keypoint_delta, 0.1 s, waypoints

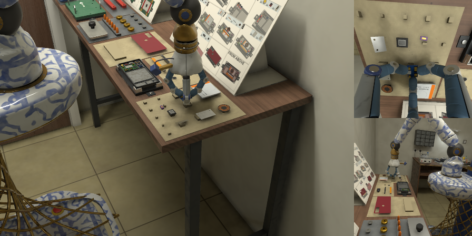R 16 611 911, 1 100 -1, 0 1 100, 20, tips 0 -20 132, 15 9 132, -15 9 132. Base. Camera 1436, -1 60 80, 100 2 0

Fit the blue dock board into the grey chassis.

R445486535501500505500500496t500503499i499499499m502498499 B501499500
